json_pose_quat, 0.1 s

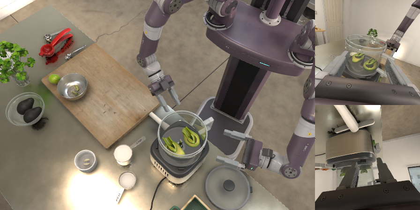R 459 -182 163, 32 75 -59, -93 37 -2, 47. L 553 78 263, 19 -98 -7, -98 -19 -1, 94. Base. Camera 973 71 1189, -41 -26 -87, -52 85 -1
{"right": {"position": [0.459, -0.182, 0.163], "rotation": [0.383, -0.502, 0.735, 0.246], "gripper": 0.047}, "left": {"position": [0.553, 0.078, 0.263], "rotation": [0.434, 0.561, -0.467, 0.527], "gripper": 0.094}, "base": [0.000, 0.000, 0.000]}

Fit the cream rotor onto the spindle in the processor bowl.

{"right": {"position": [0.468, -0.231, 0.125], "rotation": [0.326, -0.539, 0.742, 0.228]}, "left": {"position": [0.553, 0.078, 0.262]}}
